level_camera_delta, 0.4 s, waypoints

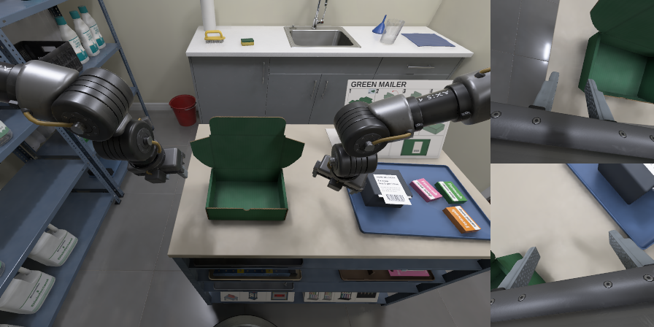R 270 517 391, 19 90 38, 85 4 -53, 104. L -187 444 359, 12 92 38, 99 -12 -1, 40. Base. Head 0 48. Camera 1521, 0 74 67, 100 0 0

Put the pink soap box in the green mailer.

R675499514494543505500 L489485490496500498500 B500500500
